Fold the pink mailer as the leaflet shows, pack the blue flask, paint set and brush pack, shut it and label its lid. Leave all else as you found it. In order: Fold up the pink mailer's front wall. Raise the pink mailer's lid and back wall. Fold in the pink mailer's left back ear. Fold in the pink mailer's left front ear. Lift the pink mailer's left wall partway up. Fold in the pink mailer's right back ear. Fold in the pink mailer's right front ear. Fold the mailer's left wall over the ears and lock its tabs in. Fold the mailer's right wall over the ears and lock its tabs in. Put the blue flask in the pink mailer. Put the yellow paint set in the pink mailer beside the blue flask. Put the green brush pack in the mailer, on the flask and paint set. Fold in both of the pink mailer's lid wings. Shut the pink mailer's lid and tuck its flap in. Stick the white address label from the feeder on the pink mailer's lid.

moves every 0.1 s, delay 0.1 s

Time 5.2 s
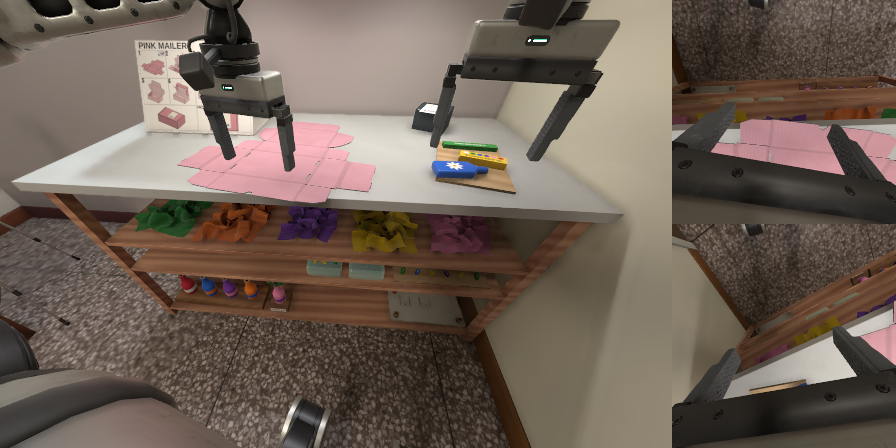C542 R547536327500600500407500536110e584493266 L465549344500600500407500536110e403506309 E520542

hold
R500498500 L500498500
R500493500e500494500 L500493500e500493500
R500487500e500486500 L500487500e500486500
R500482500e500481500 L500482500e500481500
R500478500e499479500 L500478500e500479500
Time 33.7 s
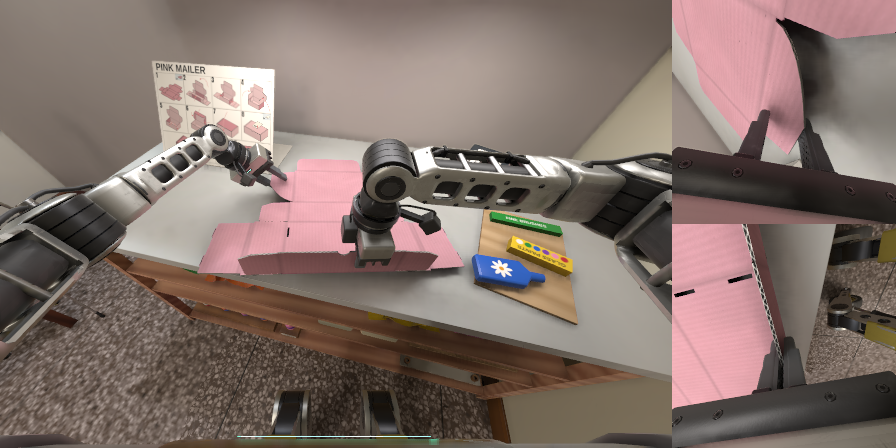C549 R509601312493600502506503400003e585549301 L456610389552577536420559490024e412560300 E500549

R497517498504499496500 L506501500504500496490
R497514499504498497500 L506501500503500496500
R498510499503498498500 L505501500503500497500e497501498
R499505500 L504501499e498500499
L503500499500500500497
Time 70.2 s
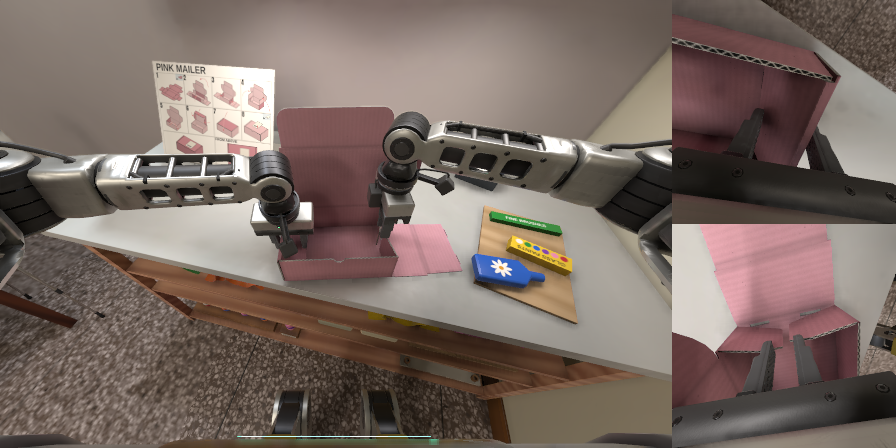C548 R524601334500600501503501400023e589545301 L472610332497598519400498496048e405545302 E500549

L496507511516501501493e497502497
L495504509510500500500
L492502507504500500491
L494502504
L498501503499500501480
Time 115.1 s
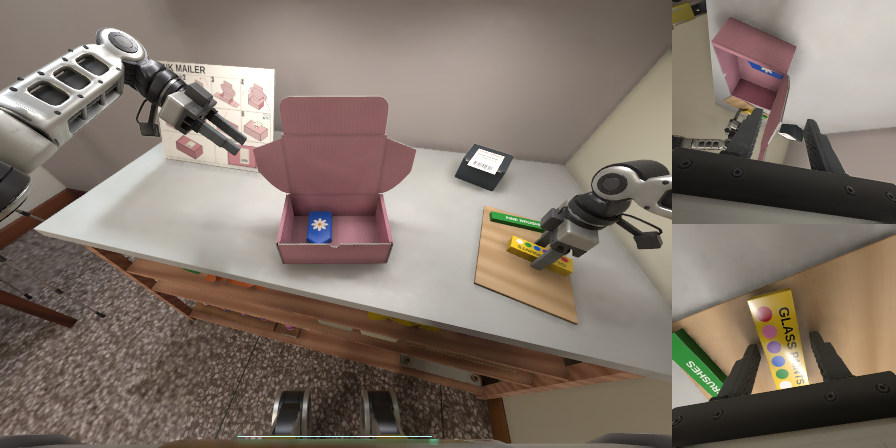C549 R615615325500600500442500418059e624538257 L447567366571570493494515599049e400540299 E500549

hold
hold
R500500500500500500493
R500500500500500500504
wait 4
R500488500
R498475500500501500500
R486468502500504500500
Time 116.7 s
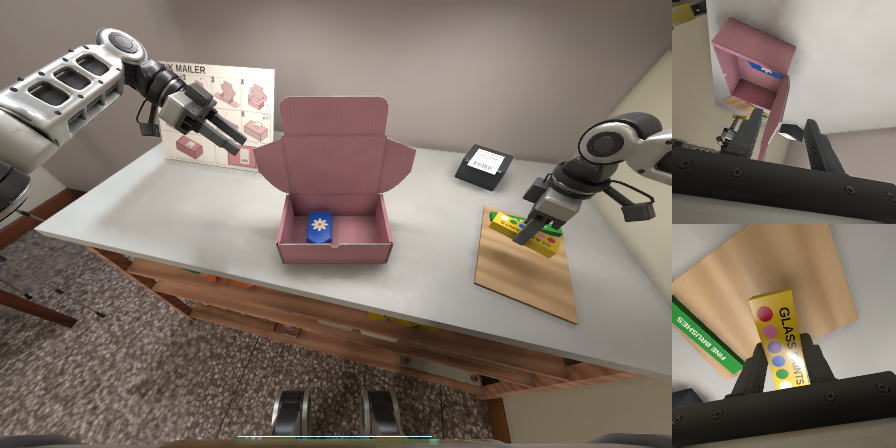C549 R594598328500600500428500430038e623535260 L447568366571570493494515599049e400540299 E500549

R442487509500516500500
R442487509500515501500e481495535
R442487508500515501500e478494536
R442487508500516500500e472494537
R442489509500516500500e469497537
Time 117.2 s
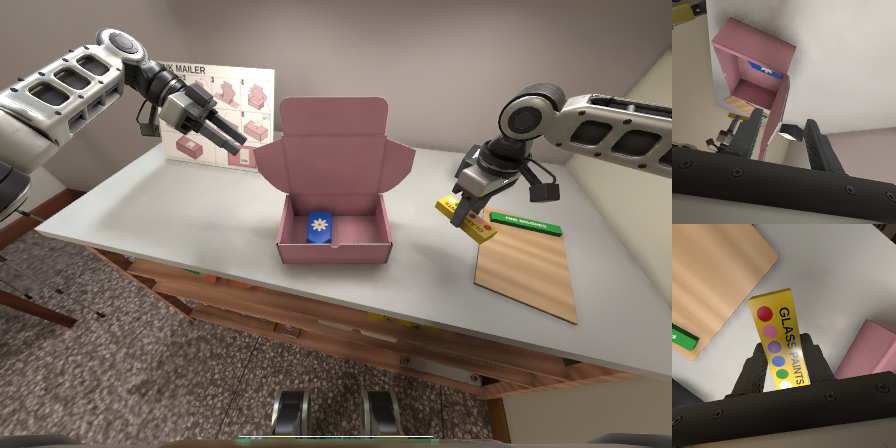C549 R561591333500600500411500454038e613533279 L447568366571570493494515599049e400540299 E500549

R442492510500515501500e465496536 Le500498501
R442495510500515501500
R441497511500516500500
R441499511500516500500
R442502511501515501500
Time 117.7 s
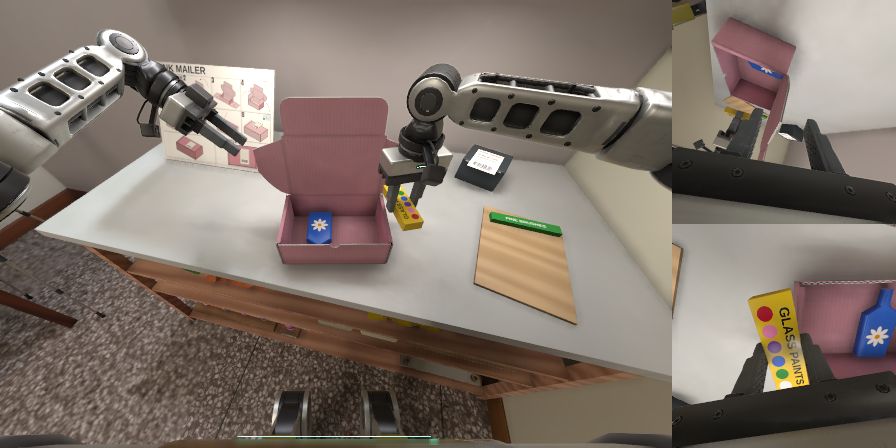C549 R529588339501600499402501483038e592532299 L447568366571570493494515599049e400540299 E500549

R449512510501513501500e456505519
R460523508500510500500e461509513
R478534505500506500500e478514506
R493541502
R500543501
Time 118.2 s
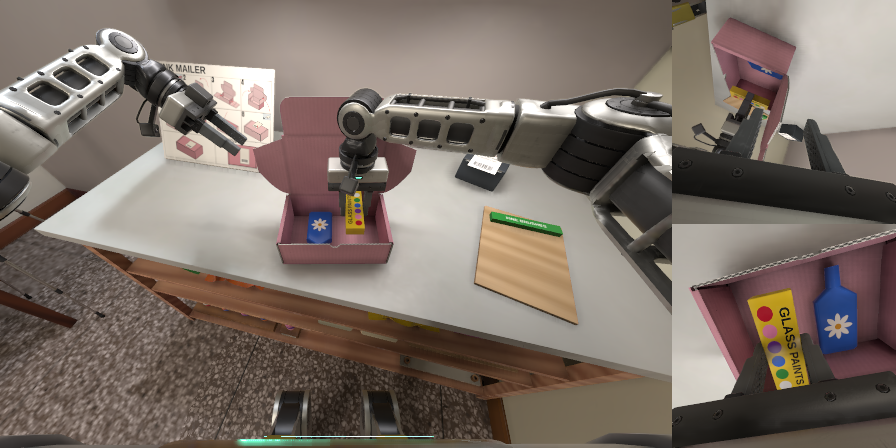C549 R508597343501600499400501501038e571536308 L447568366571570493494515599049e400539299 E500549

R501540500
R501531500
R501520500
R500510500
hold
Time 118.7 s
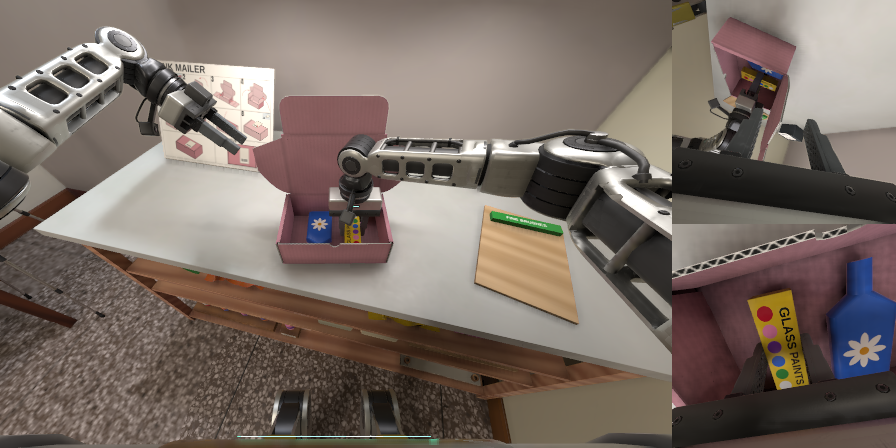C549 R508616343500600500400500501038e569545308 L447567366571570493494515599049e400539299 E500549

hold
R500500500500500500513
hold
hold
hold
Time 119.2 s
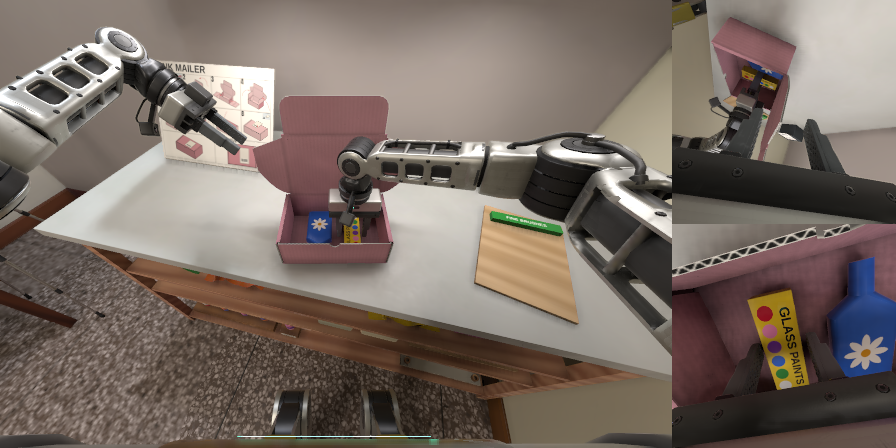C549 R508616343500600500400500501051e569546308 L447567366571570493494515599049e400539299 E500549

R500497500
R500487500
R500475500
R500463500e505479501
R502455500e506473501
R509453498500498500500
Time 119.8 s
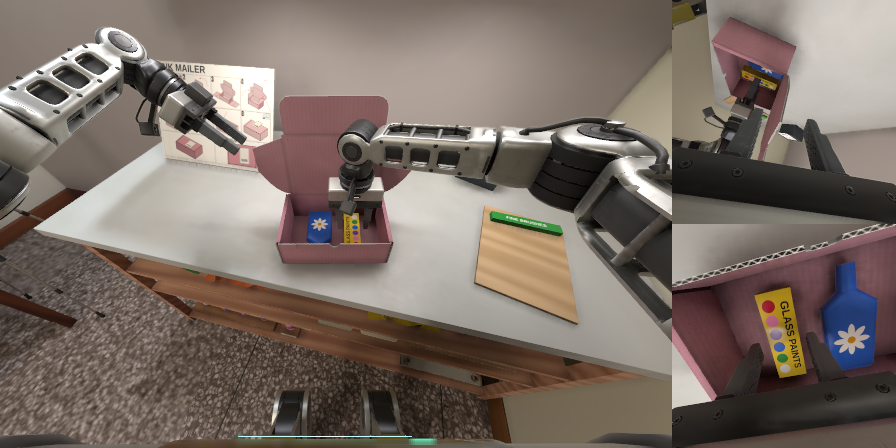C549 R508606343500600500400500501051e570541308 L447567366571570493494515599049e400539299 E500549

R519458496500494500500
R536473493500489500500
R552489490500484500500
R559497489500482500500
R559498491499482500500e545497473
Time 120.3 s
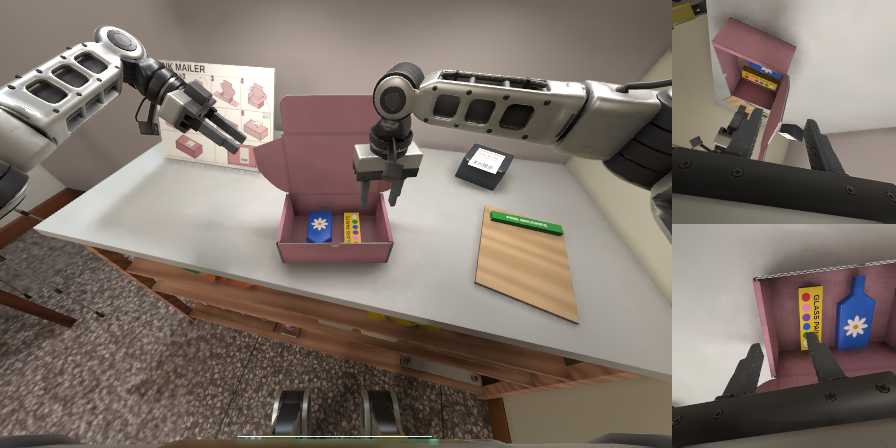C549 R523587340500600501401500485051e586532303 L447567366571570493494515599049e400539299 E500549

R559501495499482499500
R560504499500482499500
R560508504500481500500
R559509509500481500500
R558511511500482499500
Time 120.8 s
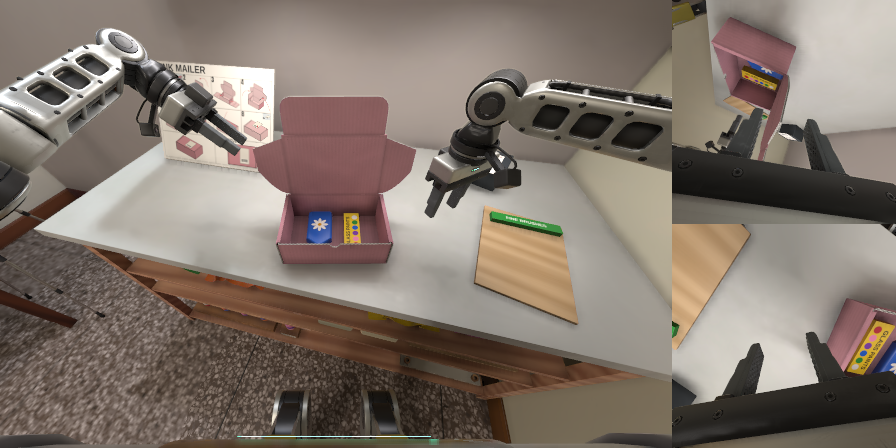C549 R557589338500600501412500452051e607533286 L447567366571570493494515599049e400539299 E500549

R557512512500482499500e514500483
R558512512500482500500
R558512512500482500497
R558512512500481499500
R557511512500481499500
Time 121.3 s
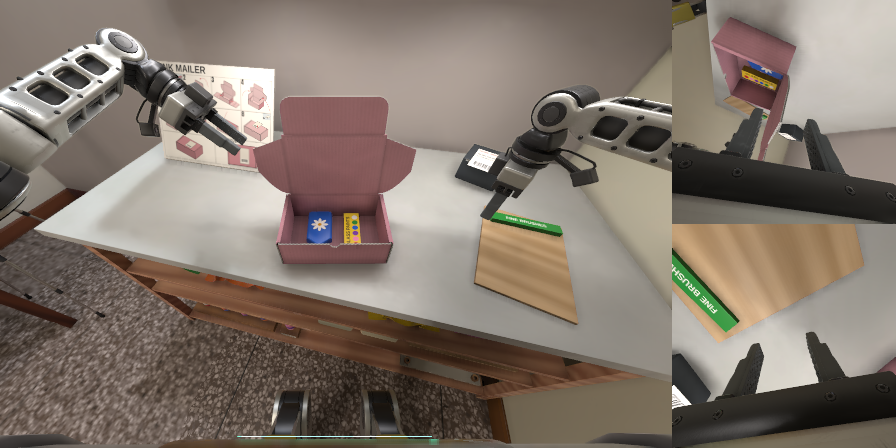C549 R589596344499600500434500425049e615535277 L447567366571570493494515599049e400539299 E500549

R557511512500482500500
R554512511500483500500
R544509509501486499500
R530506507501489499500
R515503505
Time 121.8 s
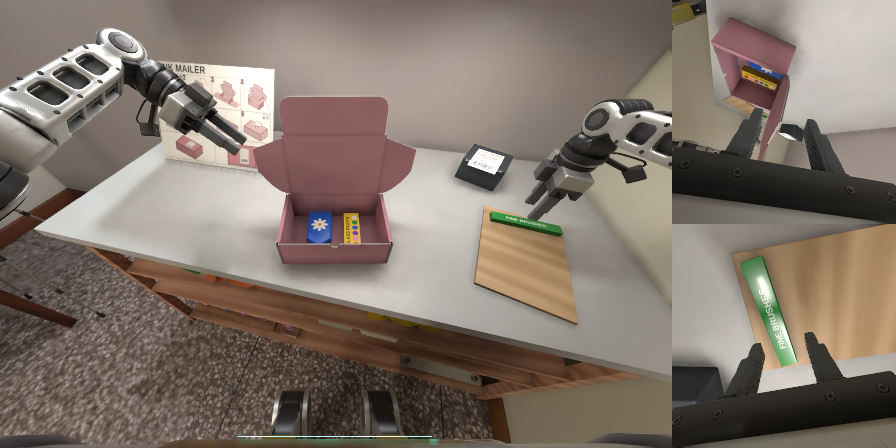C549 R619602349499600500460499408048e614538278 L447567366571570493494515599049e400539299 E500549

hold
hold
hold
R500509499e500499500
R499518498500502500500
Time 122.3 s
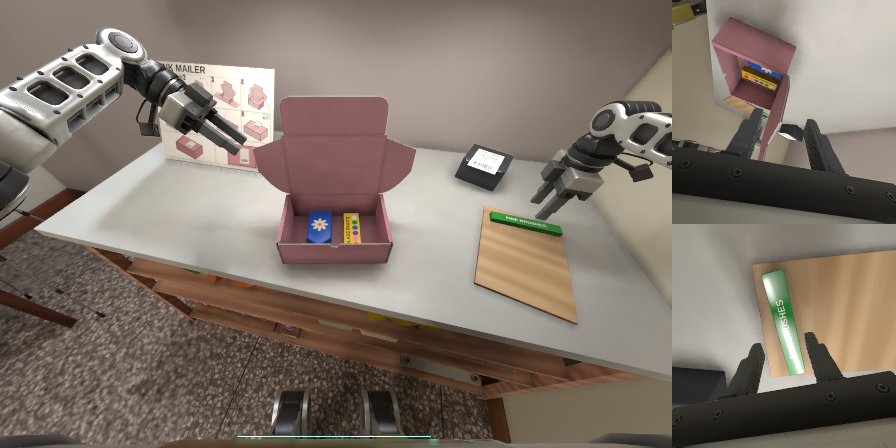C549 R623603351500600500465500406048e613539280 L447567366571570493494515599049e400539299 E500549

R499520498
R500520498500501500497
R500518499500500500497
R500515500
R499508501
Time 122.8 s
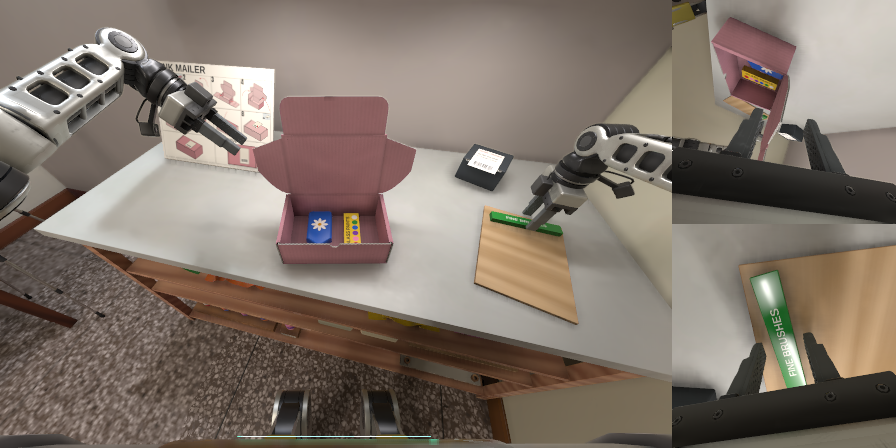C549 R623613350500600500463500407045e612542280 L447567366571570493494515599049e400539299 E500549

hold
R500500500
R500500500500500500474
hold
R500500500
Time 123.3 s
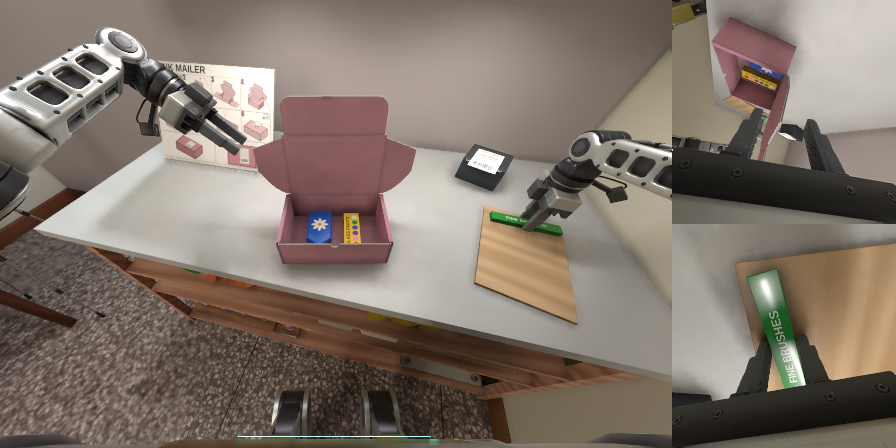C549 R622615350500600500464500407027e611543281 L447567366571570493494515599049e400539299 E500549

hold
hold
R500500500500500500490
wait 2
R500488500
R498476500
R487468497500499500500
R474468494500498500500
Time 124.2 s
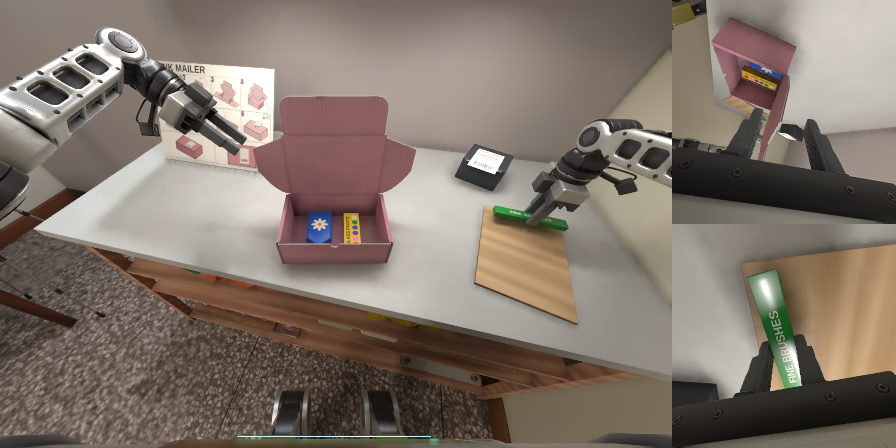C549 R622610350500600500464500407026e612541280 L447567366571570493494515599049e400539299 E500549

R459475492500497500500
R448484490500496500500e504492496
R443488489499495500500e501491499
R442489489499495501500
R442489489499495501500
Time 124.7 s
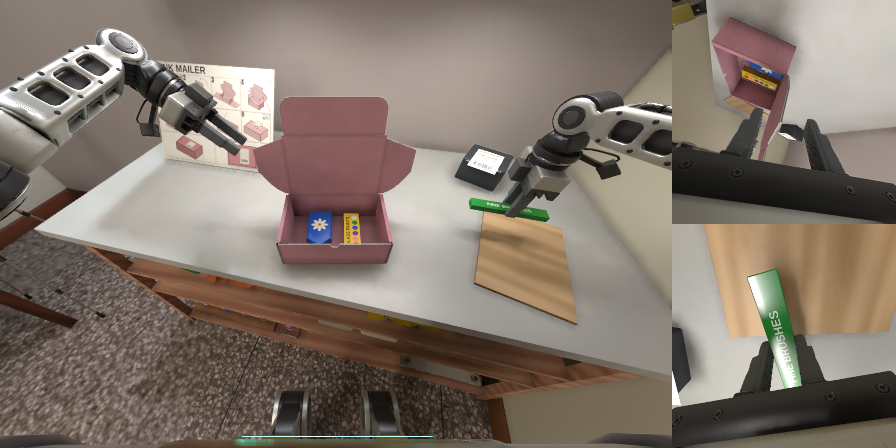C549 R596597345501600500471501404026e616535276 L447567366571570493494515599049e400539299 E500549

R443489489500495500500
R443489489500495500500
R443489489500495501500
R443489490499495501500e483494521
R443489491500495500500e478493524
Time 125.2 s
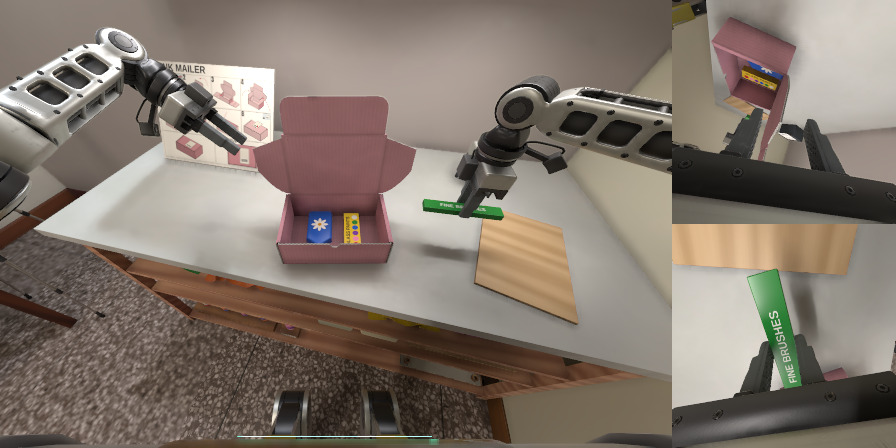C549 R564591339500600500480500402026e611534282 L447567366571570493494515599049e400539299 E500549

R442492493500495500500e473495526 Le500501500
R441495496500496501500e468496528
R441496501500496501500
R442498504500495500500
R442501505500495500500
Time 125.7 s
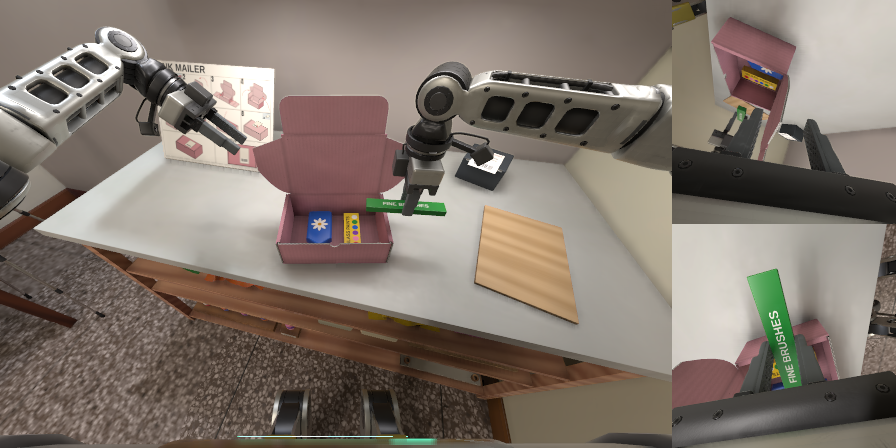C549 R531587337500600500489500401026e595531297 L447567366571570493494515599049e400539299 E500549

R442502506500495501500
R442503507500495501500
R446507507500495500500e449503514
R462521505e465507507
R480535503501499501500
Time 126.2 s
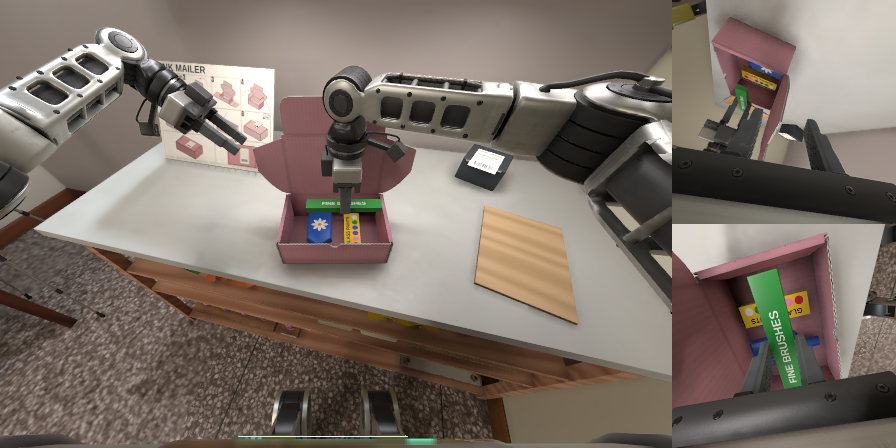C549 R500590341501600499498499400026e567533309 L447567366571570493494515599049e400539299 E500549

R493542501501499501500
R499540500
R501531500
R501520501
R500509500
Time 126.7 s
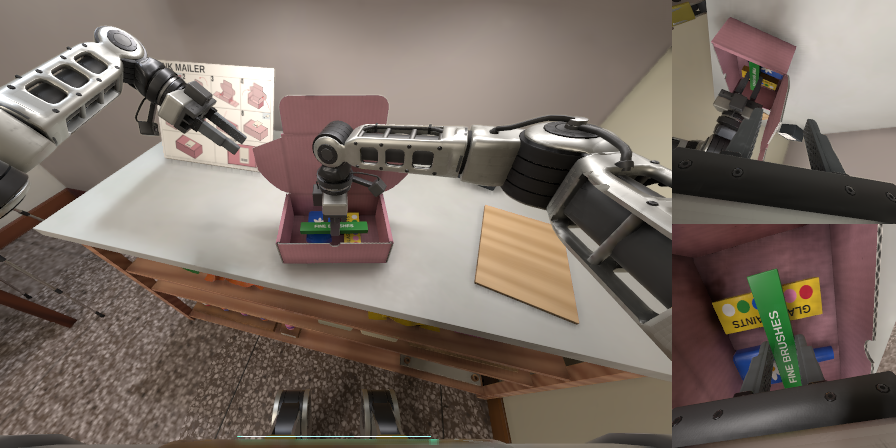C549 R497609341500600500499500400026e561542309 L447567366571570493494515599049e400539299 E500549

hold
R500500500
hold
R501500500500500500511
hold
hold
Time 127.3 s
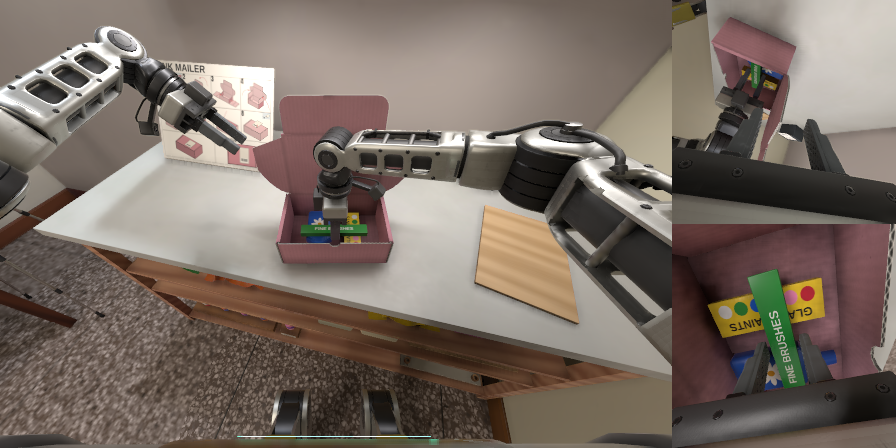C549 R497610341500600500499500400037e561544309 L447567366571570493494515599049e400539299 E500549

hold
R500498500
R500487500
R500474500
R500463500e501479502
R503455500500500501500e506474501
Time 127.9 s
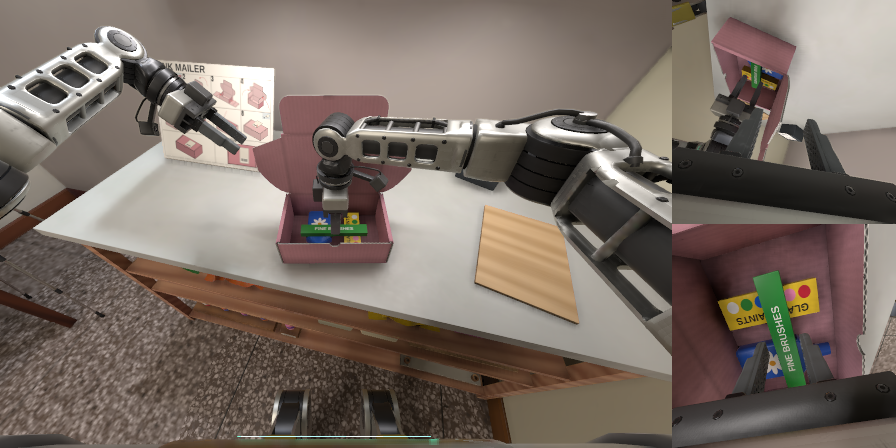C549 R498603341500600500499500400037e562541310 L447567366571570493494515599049e400539299 E500549

R518456499499501506500
R535463499498502511500
R547469499498503516500
R553474498498503518503
R555476498497503518500
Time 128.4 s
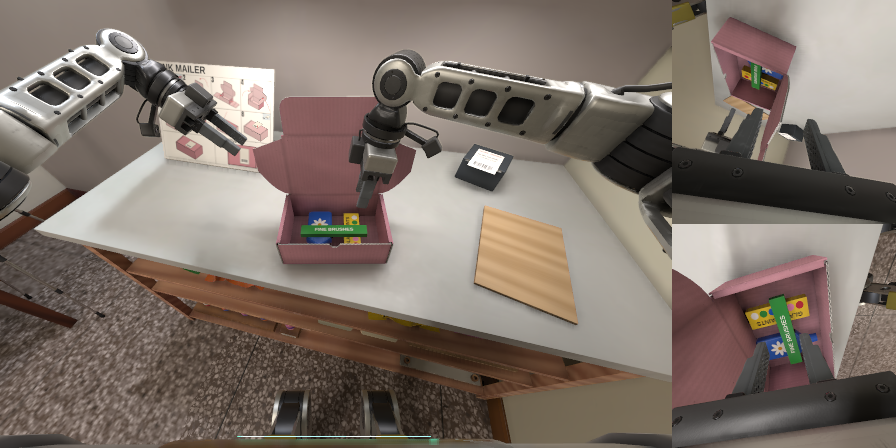C549 R514582341481598499496498400037e582533305 L447568366571570493494515599049e400539299 E500549

R554476501497503519503e553502463
R551478512496503520500
R546480525496503521503
R534487538496503520500
R523492546497503517500
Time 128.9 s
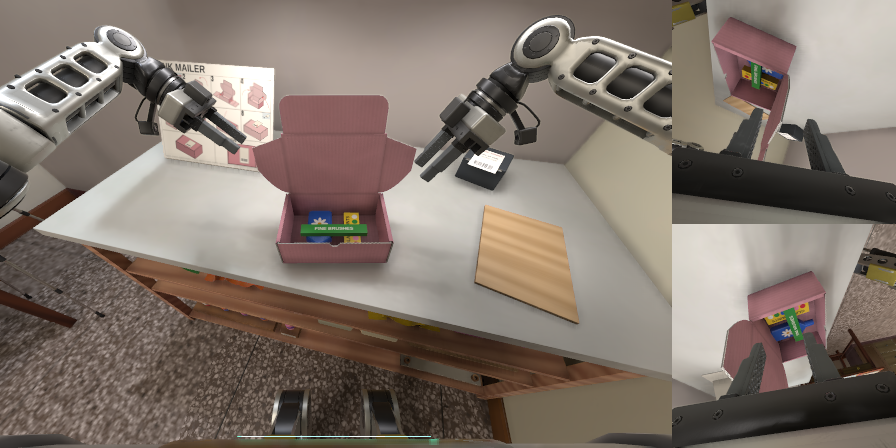C549 R542569348445583496492490401046e606536288 L447567366571570493494515599049e400539299 E500549

R514495542498502513500
R509496533498501510504
R504498519499501506500
R500500507
hold
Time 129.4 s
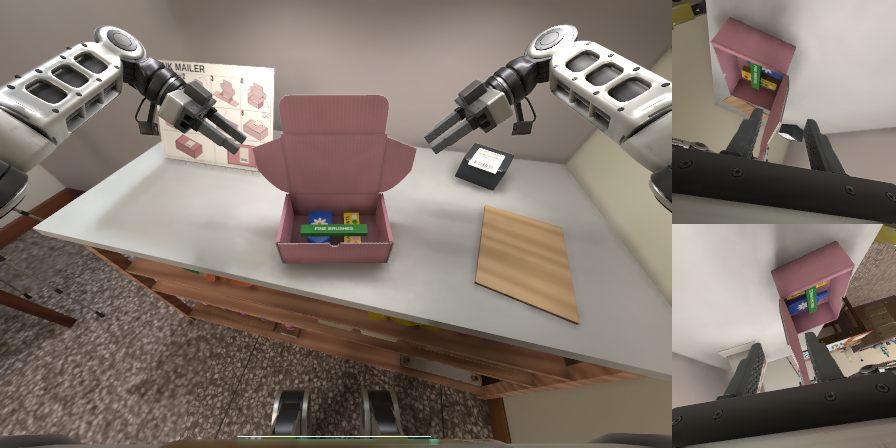C549 R548566365429570495492485402050e596538296 L447567366571570493494515599049e400539299 E500549

R500500500500500499500
hold
hold
R493507499 L507506499
R486514498501500500496 L514513498501500500497
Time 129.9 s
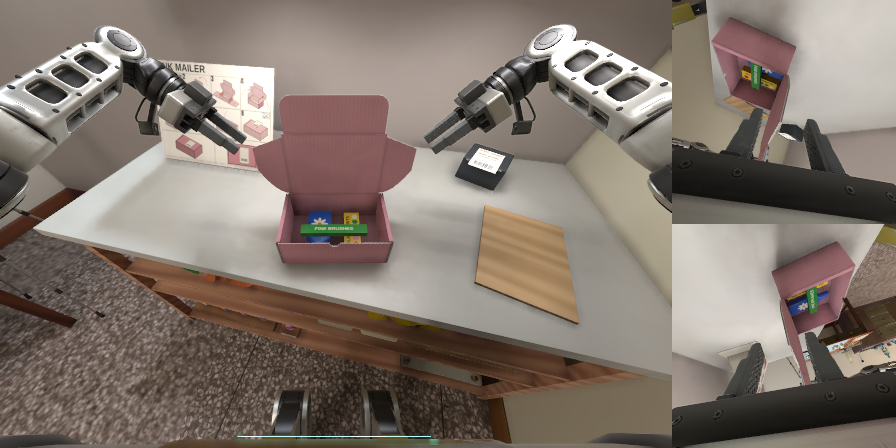C549 R548567365429571495492485401050e596538297 L447567366571570493494515599049e400539299 E500549

R482519498502500500500e502507498 L518518497502500500500
R480519498502500500490 L519520497502500500488
R481518497502500500500 L518518497502500500500
R485516498502500500500 L515515498502500500500
R492509499 L509508499
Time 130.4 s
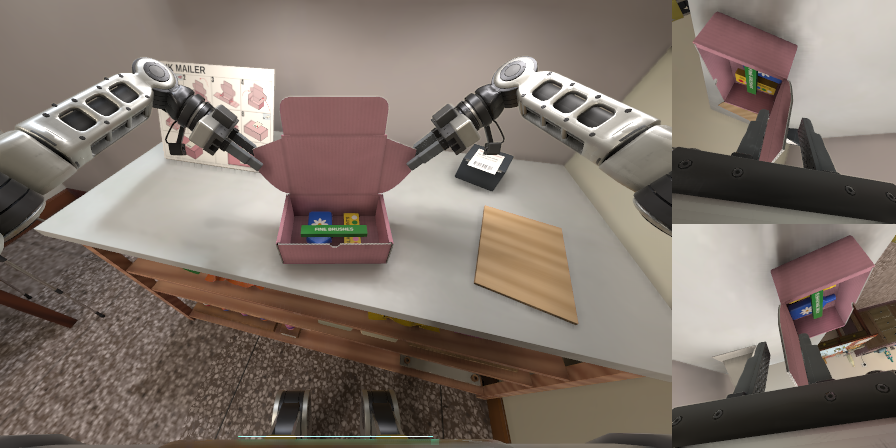C549 R538577363430571497492488401036e596543296 L457577364571571496494512599036e399545297 E500549

hold
hold
R500500500500500500490 L499500500500500500490
hold
hold
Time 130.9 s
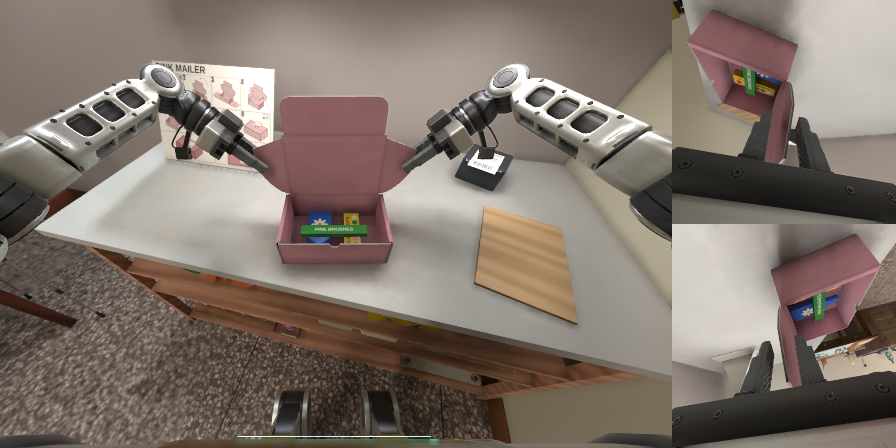C549 R536579363430571498492489401025e596544296 L458579364571571496494511599026e399546297 E500549

hold
R500500500500500500474 L500500500500500500474
hold
L500501500
hold
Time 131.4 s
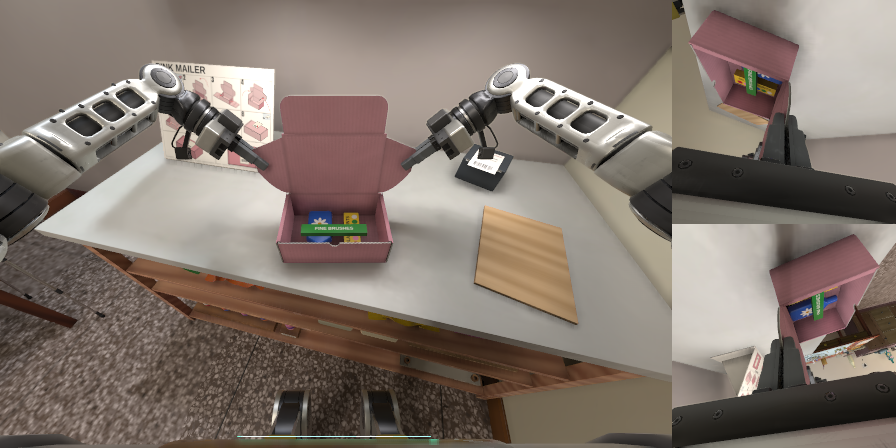C549 R536579363429571498492489401002e596544296 L458579364571571496494511599002e399546297 E500549

hold
R500500500
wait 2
R500500496502506499500 L501501496501493501500
R499500492503514497500 L501501492503486503500
R498501488505520497500 L502501488505480503500
R497501486506522497500 L503502486506477503500e468495469
R497502486506524498500 L504502485506476502500
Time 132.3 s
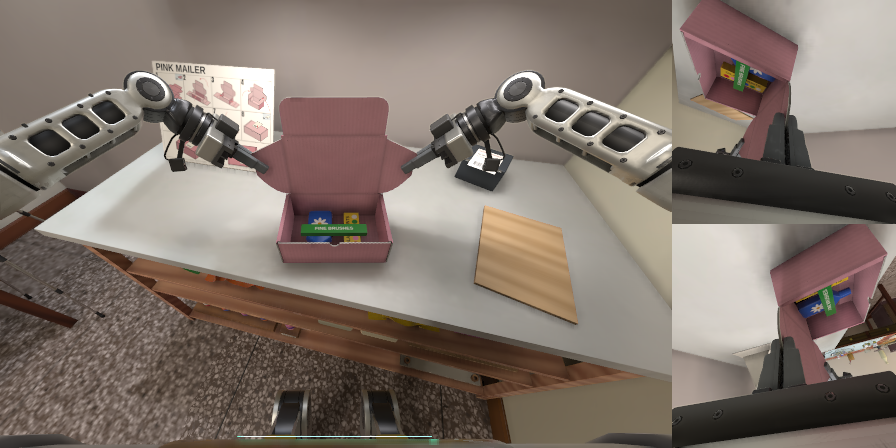C549 R536578360433572518469495405002e605545288 L459578360568572517471505596002e390547290 E500549

R496502487505524499500 L504503486505476501500
R495502488504525499500e513490484 L505503488504475501500
R494503489503525500500 L506503489503475500500
R493503490503525500500 L507504490502476500500
R493503492503525500500 L508504491502476499500
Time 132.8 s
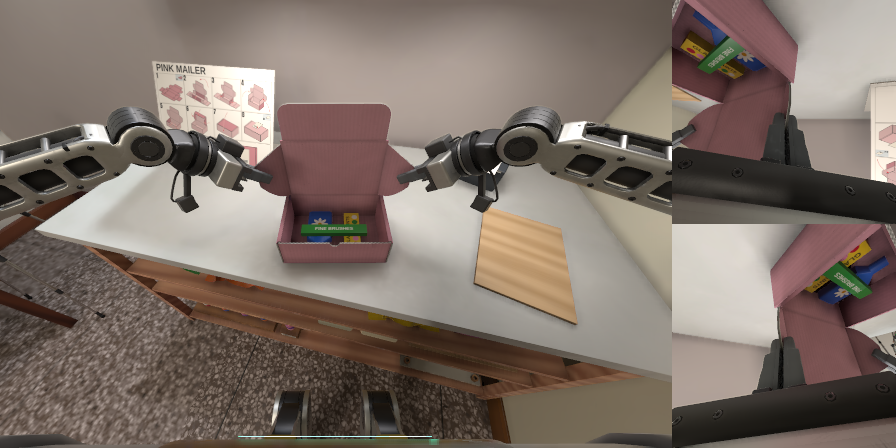C549 R533579352450568554429504430002e615542276 L462579353551568553430496572002e379544277 E500549

R492504493503524501500 L509505491503476499500
R492504493504524502500 L509505492504476498500
R491504494505524503500 L509505492504476497500
R491505495505524503500 L509506493505476497500
R491505495506524504500e471521524 L510506494506476496500
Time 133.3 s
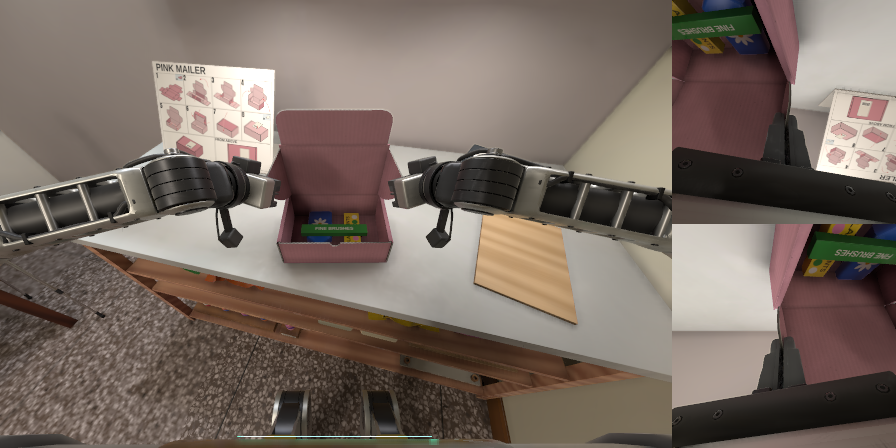C549 R528581348479560577405505470002e610549281 L466580348523560577405495531002e384551282 E500549

R491506495508523504500e468522523 L509507495507478495500
R493508494512518504500e473525514 L507509494512482495500
R496511492517512504500e480526503 L505513492517488496500
R499514491521506502500 L502515490521494498500e508523492
R500516491523501500500 L499517490522499500500e501519487
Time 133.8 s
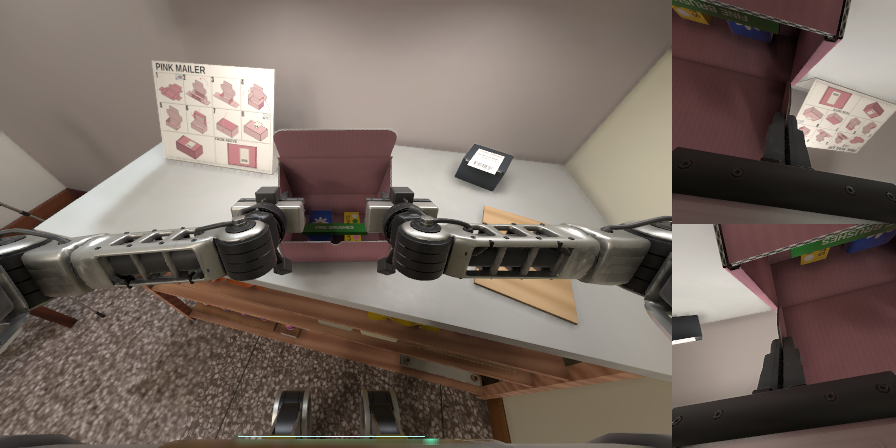C549 R525585343503537593400499503002e596562289 L470585344499536593400501499002e398566288 E500549

R501515492520498498500 L498516492520501501500e498516487
R501511494516498498500 L499513494515501501500e500512490
R501506498509499499500 L499508497508501500500
hold
R500499500500501500500
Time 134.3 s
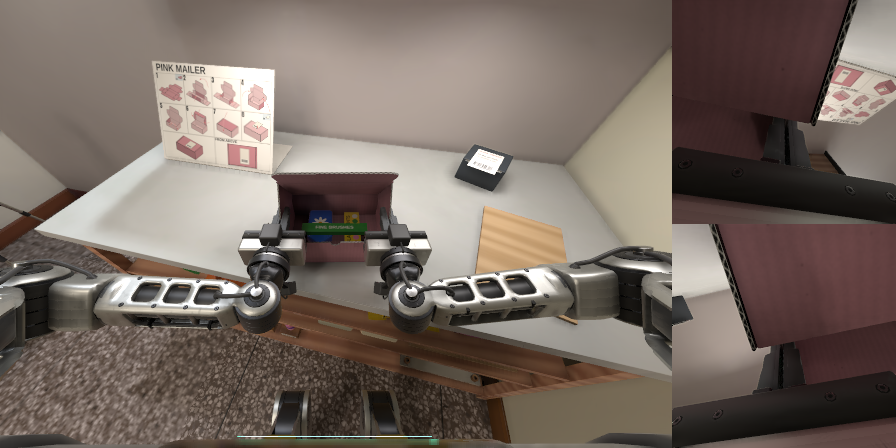C549 R525591340500508600400500500002e595571284 L470591341501508600400500501002e398574283 E500549

hold
hold
R500500501 L500500500500500500500
hold
hold
hold
L500500500500500500500
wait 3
L500500500500500500512
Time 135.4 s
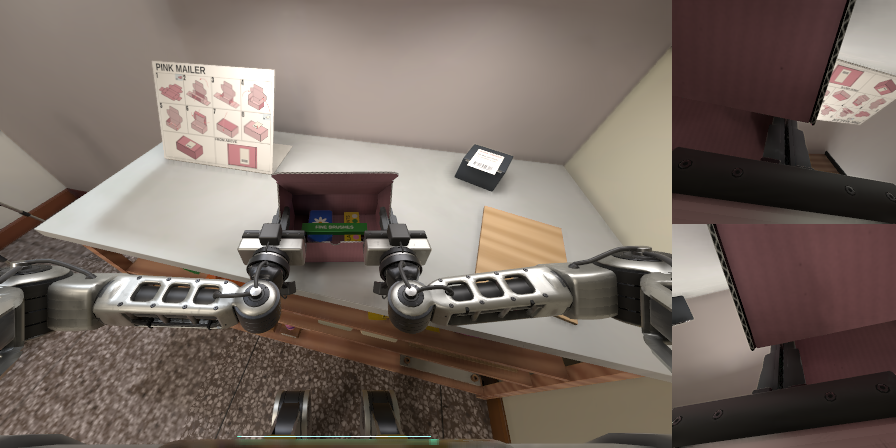C549 R525591340501509600400500501002e595571285 L470591341501509600400500501002e398573283 E500549

hold
hold
L500500493500500499500
L500499481
L504499472498500501500
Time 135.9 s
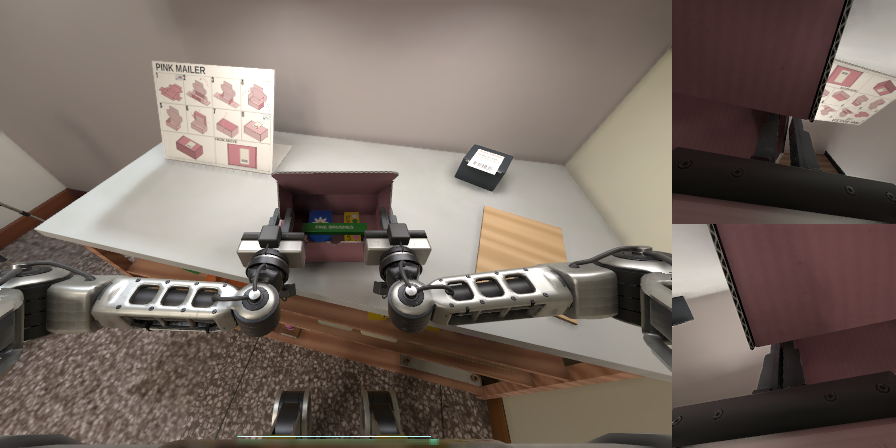C549 R525591340501509600400500501002e595571285 L470591338501509600400500501014e398574282 E500549

L510499468493500502505e508509500
L524500476483502507500e522511509
L542502490472505513506e541520514
L545492496468510520500e552513523
L536474494470516527506
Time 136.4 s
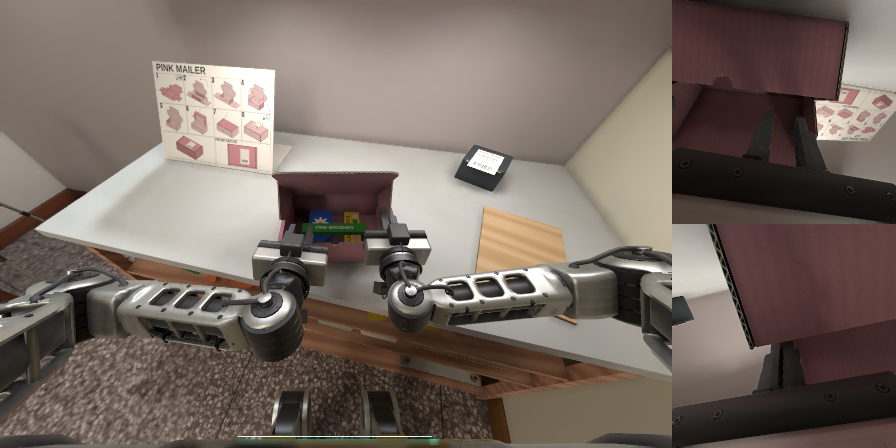C549 R525591340501509600400500501002e595571285 L483591327503540592401487509024e408581284 E500549

L526469492479518523500e536461546
L514480493488512514500e512434546
L502489497494506510500e501440531
L500490498495505508500e501464515
L502490497495505506500e504482507
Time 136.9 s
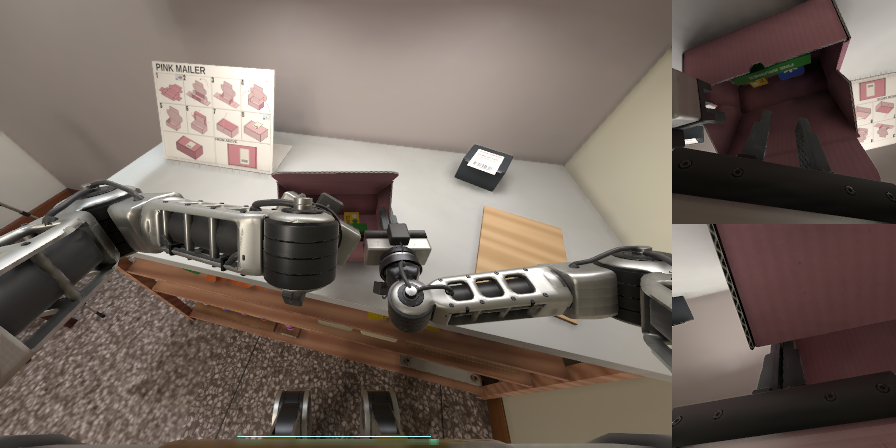C549 R525591340501509600400500501002e595571285 L492578324504565576415462537030e423560304 E500549

L503489497495505506500e504488506
L503489498495506506500e505487505
L503489498495506507500e505486505
L504489498496506507500e507484505
L507480495492511511505e508470508
